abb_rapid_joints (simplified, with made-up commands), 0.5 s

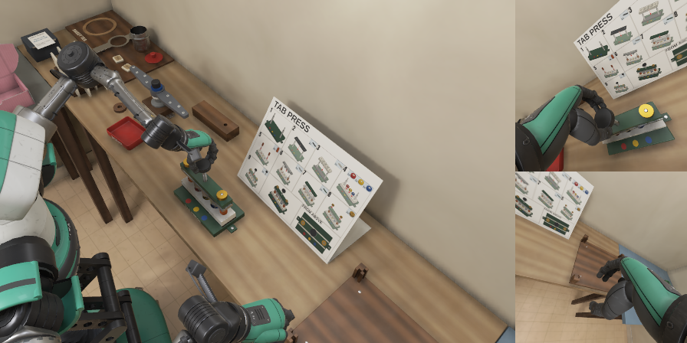R joints 121 94 -86 115 86 -81 22, 440 -411 258, 0 0 -100, 100 -1 0, 50, tips 15 14 124, 24 79 126, 7 79 126, -10 40 66, -21 39 59. L joints 124 35 -102 113 74 -92 100, 493 89 200, 0 0 -100, -91 -42 -1, 36, tips 16 -20 124, 24 -71 125, 6 -72 125, -10 -42 56, -22 -42 51. Torso joints 246. Base. Camera 313 -658 1064, 27 58 -77, 91 -42 0
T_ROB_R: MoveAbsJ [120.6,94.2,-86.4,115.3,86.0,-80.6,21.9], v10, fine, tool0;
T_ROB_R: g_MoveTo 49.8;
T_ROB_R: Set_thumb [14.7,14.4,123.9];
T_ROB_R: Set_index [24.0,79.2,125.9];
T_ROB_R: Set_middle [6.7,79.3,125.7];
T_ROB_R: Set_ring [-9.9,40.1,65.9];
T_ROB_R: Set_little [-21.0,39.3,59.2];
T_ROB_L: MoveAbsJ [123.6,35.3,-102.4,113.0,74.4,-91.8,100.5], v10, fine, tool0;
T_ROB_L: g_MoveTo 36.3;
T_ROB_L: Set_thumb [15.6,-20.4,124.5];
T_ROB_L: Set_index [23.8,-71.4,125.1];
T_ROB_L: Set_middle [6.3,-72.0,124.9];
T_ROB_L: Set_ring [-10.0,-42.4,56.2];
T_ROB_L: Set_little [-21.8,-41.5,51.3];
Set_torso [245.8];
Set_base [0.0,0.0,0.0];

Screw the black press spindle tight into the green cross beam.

T_ROB_R: MoveAbsJ [120.6,94.1,-86.4,115.4,85.9,-80.7,22.1], v10, fine, tool0;
T_ROB_R: g_MoveTo 49.9;
T_ROB_R: Set_thumb [14.5,14.5,123.9];
T_ROB_R: Set_index [24.0,79.3,125.9];
T_ROB_R: Set_ring [-10.0,40.1,65.9];
T_ROB_R: Set_little [-21.1,39.3,59.0];
T_ROB_L: MoveAbsJ [122.6,40.0,-101.8,116.3,72.1,-85.4,90.6], v40, fine, tool0;
T_ROB_L: g_MoveTo 21.6;
T_ROB_L: Set_thumb [16.6,-41.4,119.5];
T_ROB_L: Set_index [22.6,-60.9,122.9];
T_ROB_L: Set_middle [6.2,-62.7,122.1];
T_ROB_L: Set_ring [-10.1,-42.6,55.8];
T_ROB_L: Set_little [-21.2,-40.7,52.0];
